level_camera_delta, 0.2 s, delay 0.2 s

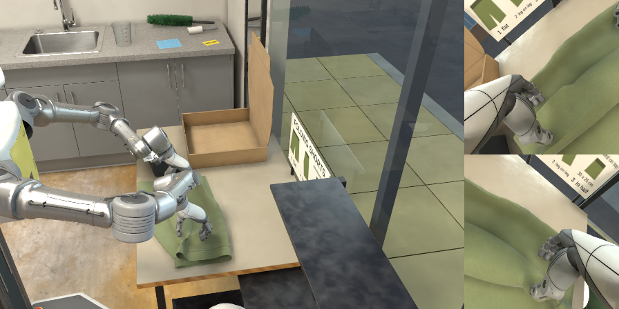R -148 1104 1122, -20 98 -4, 96 21 18, 59, tips 12 13 134, 25 89 135, 7 89 135, -11 90 131. L -221 1104 1383, -21 98 -3, -96 -21 -18, 60, tips 12 -13 134, 25 -89 135, 7 -88 136, -12 -89 132. Base. Camera 1139, 0 57 82, 100 0 0

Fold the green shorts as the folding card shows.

R500504499500500500501t500500500 L498505500500500500500t500500500i500500500 B500500500
